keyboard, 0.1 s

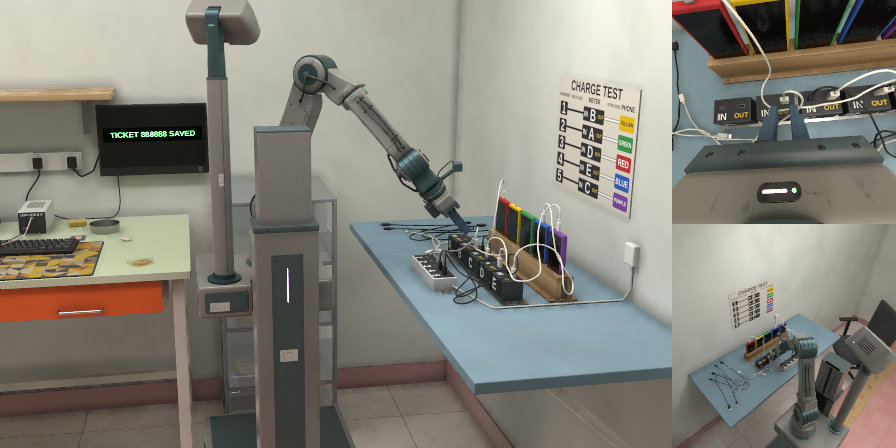R 334 559 2092, 63 77 11, 17 1 -99, 17. Base. Camera 670, 0 25 97, 100 0 0

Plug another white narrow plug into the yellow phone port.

> a4 r4 w10 i2 e3 j2
